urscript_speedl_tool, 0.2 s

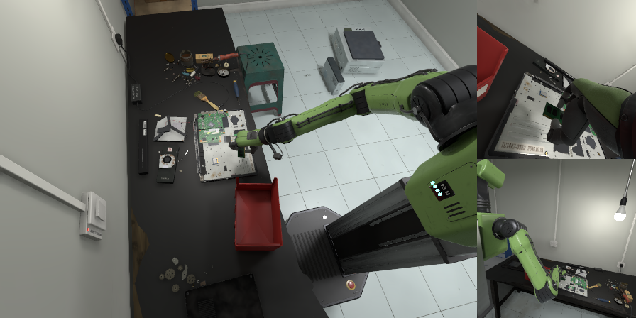R 43 861 487, -17 98 10, -97 -18 13, 15, tips 17 26 106, 17 67 108, 6 45 64, -10 42 58. Camera 932, 3 89 46, 100 -4 0

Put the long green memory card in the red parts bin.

speedl(in_tool([0.077, -0.004, -0.068, -0.30, 0.05, -0.61]), a=5)
rq_move(255)
set_thumb([0.000, 0.000, 0.000])
set_index([0.000, 0.000, 0.000])
set_middle([0.000, 0.000, 0.000])
set_ring([0.000, 0.000, 0.000])
